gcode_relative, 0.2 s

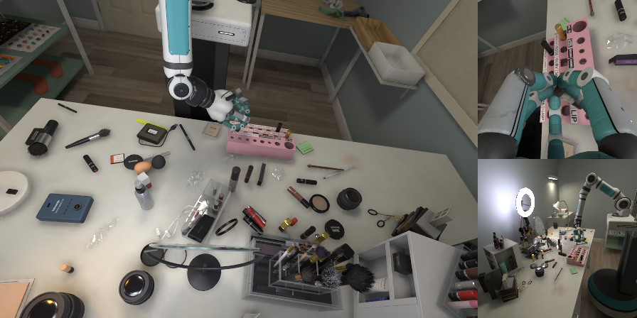R 406 232 143, -21 82 -54, 29 -48 -83, 17, tips 0 -13 143, 11 -4 143, 13 10 144, -15 13 145, -12 -5 143. Base. Camera 973 160 661, -60 9 -80, -4 99 14

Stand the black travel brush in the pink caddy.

G91 G1 X13.5 Y47.3 Z8.2 A6.3 B10.3 C-3.2 S17.0
M100 (thumb) 0.0 -2.6 1.3
M100 (index) 3.7 -1.2 2.0
M100 (middle) 2.3 3.2 2.1
M100 (ring) -2.3 3.2 2.1
M100 (little) -2.6 -0.9 1.7
